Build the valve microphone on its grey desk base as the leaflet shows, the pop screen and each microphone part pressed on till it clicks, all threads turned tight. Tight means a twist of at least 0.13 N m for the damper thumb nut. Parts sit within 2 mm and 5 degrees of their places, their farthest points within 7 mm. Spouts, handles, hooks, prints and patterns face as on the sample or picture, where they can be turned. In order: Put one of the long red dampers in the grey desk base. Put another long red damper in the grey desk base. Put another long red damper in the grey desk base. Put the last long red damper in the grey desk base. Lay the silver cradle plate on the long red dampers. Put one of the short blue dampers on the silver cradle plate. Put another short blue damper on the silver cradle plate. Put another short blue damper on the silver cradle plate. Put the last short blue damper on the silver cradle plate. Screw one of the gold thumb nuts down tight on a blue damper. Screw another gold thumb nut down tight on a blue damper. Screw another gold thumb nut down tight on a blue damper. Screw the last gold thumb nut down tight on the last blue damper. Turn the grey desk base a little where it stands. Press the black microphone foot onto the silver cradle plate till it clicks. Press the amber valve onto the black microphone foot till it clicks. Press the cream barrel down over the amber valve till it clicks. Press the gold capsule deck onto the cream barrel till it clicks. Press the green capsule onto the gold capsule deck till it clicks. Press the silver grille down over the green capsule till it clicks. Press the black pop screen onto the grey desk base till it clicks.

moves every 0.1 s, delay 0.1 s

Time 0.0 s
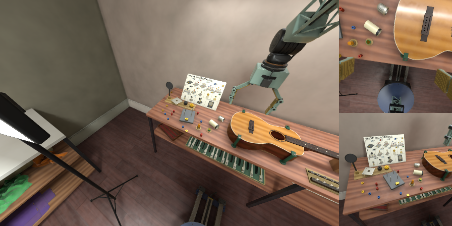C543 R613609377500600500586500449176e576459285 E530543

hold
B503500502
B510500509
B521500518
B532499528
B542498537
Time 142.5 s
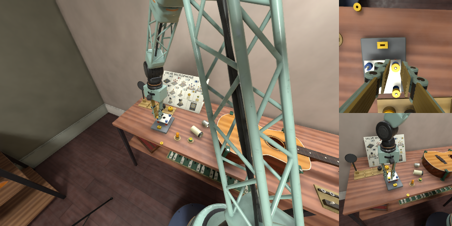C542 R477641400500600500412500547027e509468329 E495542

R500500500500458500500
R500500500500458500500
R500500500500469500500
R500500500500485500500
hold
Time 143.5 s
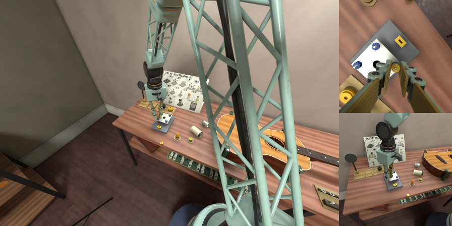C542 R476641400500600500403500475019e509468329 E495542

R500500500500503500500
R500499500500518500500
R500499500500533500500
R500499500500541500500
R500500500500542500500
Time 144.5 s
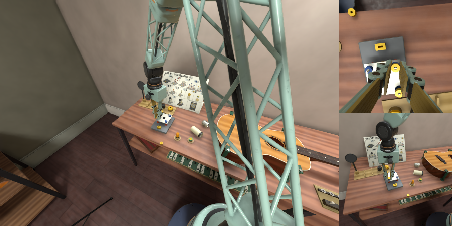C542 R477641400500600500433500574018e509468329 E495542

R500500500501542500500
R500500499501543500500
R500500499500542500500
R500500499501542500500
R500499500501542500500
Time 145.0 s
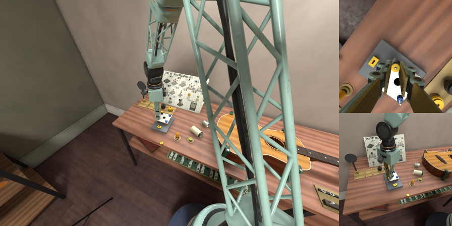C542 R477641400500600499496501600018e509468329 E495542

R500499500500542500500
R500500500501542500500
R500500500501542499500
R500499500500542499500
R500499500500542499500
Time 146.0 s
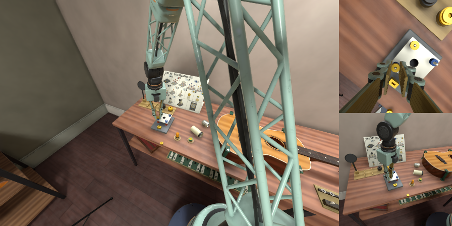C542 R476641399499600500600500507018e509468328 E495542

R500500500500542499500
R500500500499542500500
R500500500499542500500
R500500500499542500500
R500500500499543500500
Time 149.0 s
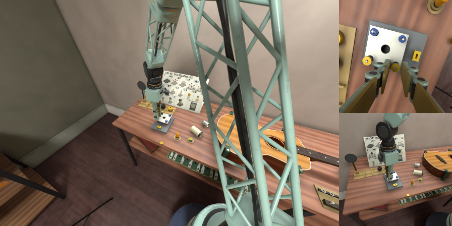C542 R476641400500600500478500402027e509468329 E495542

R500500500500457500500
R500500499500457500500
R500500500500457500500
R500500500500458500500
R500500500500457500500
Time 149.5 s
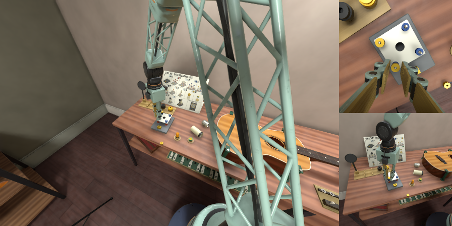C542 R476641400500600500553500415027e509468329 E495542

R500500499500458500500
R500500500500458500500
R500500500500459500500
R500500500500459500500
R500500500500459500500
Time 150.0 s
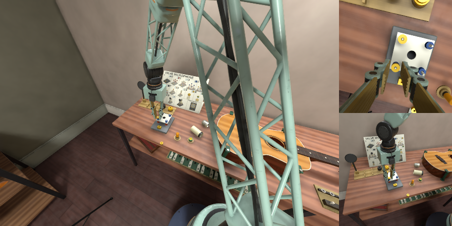C542 R476641399500600500597500476027e509468328 E495542

R500500500500459500500
R500500500500459500500
R501500500500459500500
R501500500500459500500
R500500500500459500500
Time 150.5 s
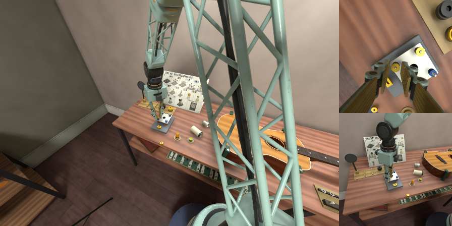C542 R477641399500600500587500549027e509468328 E495542

R500500500500459500500
R500500500500459500500
R500500500500459500500
R500500500500459500500
R500500500500459500500
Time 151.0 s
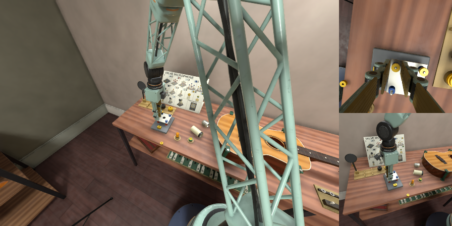C542 R476641399500600500530500595027e509468329 E495542

R500500500500459500500
R500500500500459500500
R500500500500459500500
R500500501501458500500
R500500501501459500500
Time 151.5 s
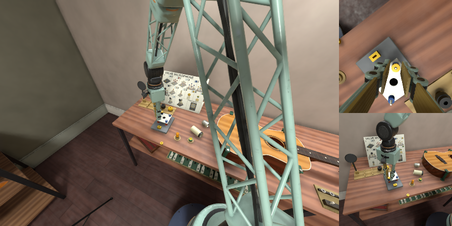C542 R476641399500600500457500590027e509468329 E495542

R500500500500459500500
R500500500500468500500
R500500500500484500500
hold
hold
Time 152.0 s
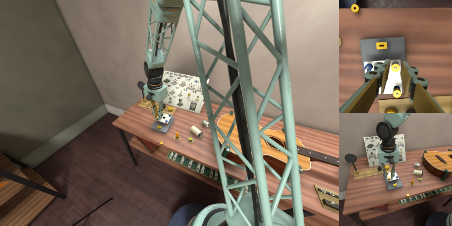C542 R476641400500600500418500557027e509468329 E495542

R500502500500501500473
R500503500
hold
R500501500500503500500
R500501500500518500500
R500500500500533500500
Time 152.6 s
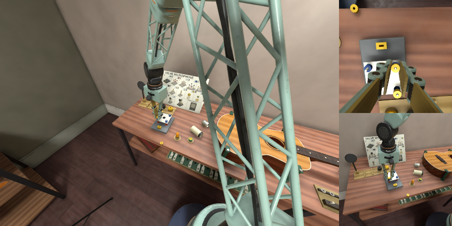C542 R476642400500600500419500558019e509468329 E495542

R500500500500542500500
R500500500500543500500
R500500500500542500500
R500500500500542500500
R500500500500543500500
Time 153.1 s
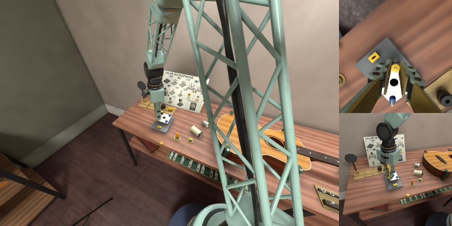C542 R476642400500600500475500597018e509468329 E495542

R500500499500543500500
R500500499500542500500
R500500499500542500500
R500500500500543500500
R500500500500543500500
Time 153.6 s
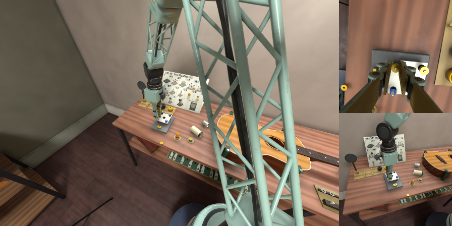C542 R476642400500600500557500582018e509468329 E495542

R500500500500543500500
R500500499500542500500
R500500499500542500500
R500500499500542500500
R500500500500543500500
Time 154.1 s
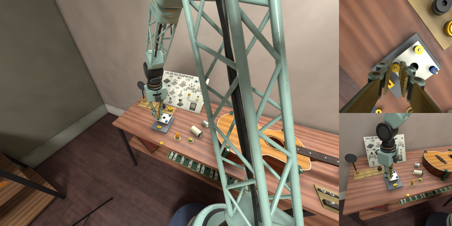C542 R476642399500600500596500527018e509468329 E495542

R500500500500543500500
R500500500500543500500
R500500500500542500500
R500500500500542500500
R500500500500542500500
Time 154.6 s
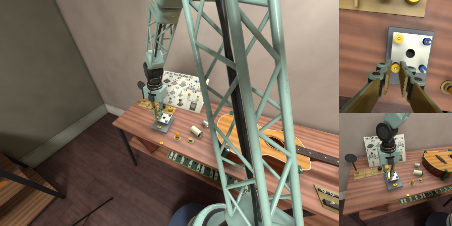C542 R476642400500600500587500451018e508468329 E495542

R500500500500543500500
R500500500500543500500
R500500500500543500500
R500500500500542500500
R500500500500542500500
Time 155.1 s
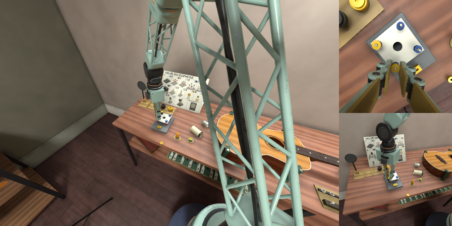C542 R476642400500600500528500404018e509468329 E495542

R500500500500543500500
R500500500500539500500
R500500500500526500500
R500500500500513500500
R500500500500506500500
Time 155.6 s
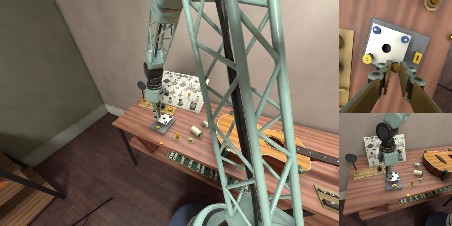C542 R476642400500600500462500408018e509468329 E495542

hold
R500500500500502500500
hold
hold
R500500500500501500516
hold
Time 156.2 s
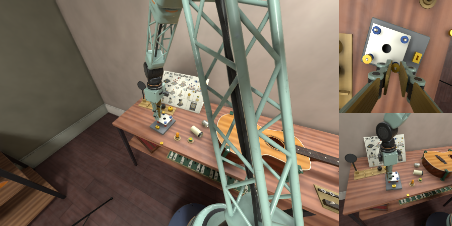C542 R476642400500600500457500410018e509468329 E495542

hold
hold
hold
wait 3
R500492500
R500483498500499500500
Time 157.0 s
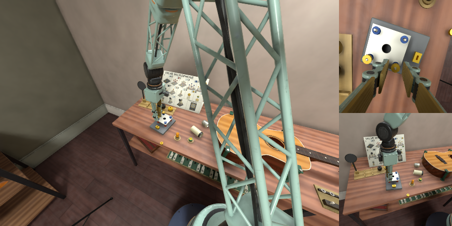C542 R476642400500600500456500410034e509468329 E495542

R502473491500493500500
R503471481500486500500
R506479466500475500500
R508490455500466500500
R510498449499462500500
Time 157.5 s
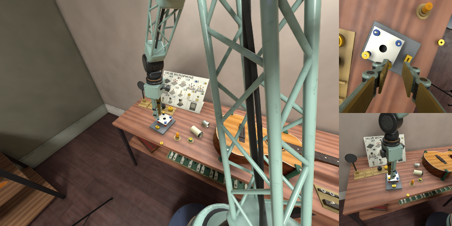C542 R478630392500600501475501403034e513461318 E495542

R510499448499462499500
R510503449499462499500
R509508451498464499500
R509518458498468499500
R506527466498474500500
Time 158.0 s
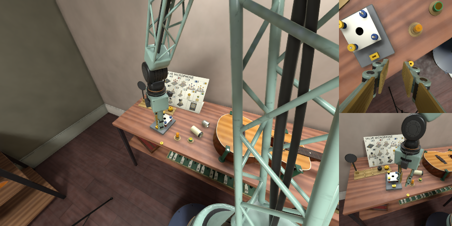C542 R482631366500600502542502409034e516453301 E495542

R504536477497483500500
R503538487498491500500
R501532496
R500522498499499500500
R500510500
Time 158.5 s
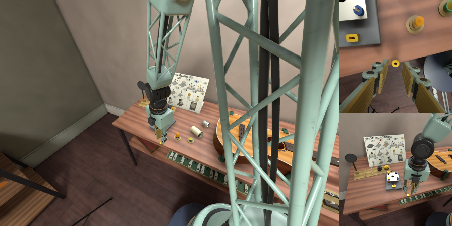C542 R484648355500600501566501425034e510457309 E495542

R500503500
hold
hold
R500506500
R500512500
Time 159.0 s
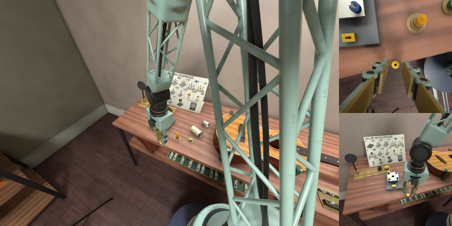C542 R484651355500600500566500425034e508459313 E495542

R500515501
R500512500
R500508500
hold
hold
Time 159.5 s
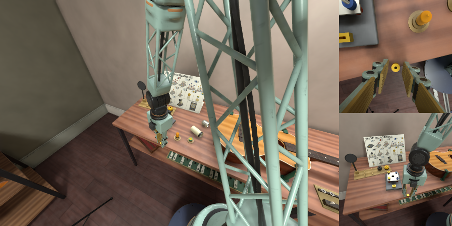C542 R484657355500600500566500425034e506462317 E495542

hold
R500500499500500500466
hold
R500500500
hold
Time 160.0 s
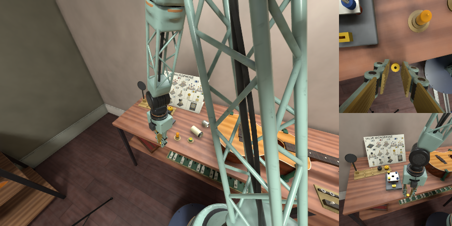C542 R484657355500600500566500425020e506462317 E495542

hold
hold
hold
hold
hold
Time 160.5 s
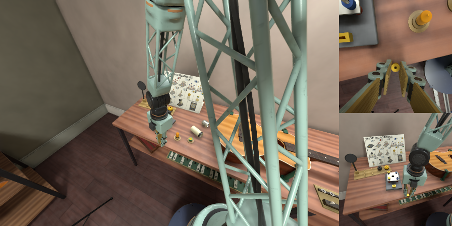C542 R484657355500600500566500425018e506462317 E495542

hold
R500491500
R500482501500498500500
R501472503500487500500
R501471507500475500500
R501477510500466499500
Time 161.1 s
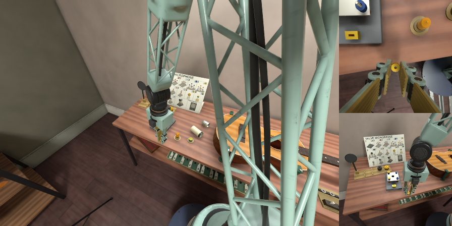C542 R485648355500600500575500434018e509458311 E495542

R501487513500462499500
R501494513500460499500
R502495512500459500500
R502496512500460500500
R502495512500460500500
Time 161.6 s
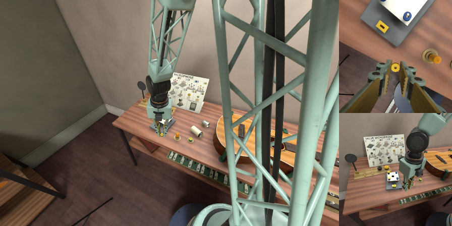C542 R485642362500600500600500498018e513456308 E495542

R502495512500460500500
R502495512501459500500
R502495512501459500500
R502495512501460500500
R502495512501460499500
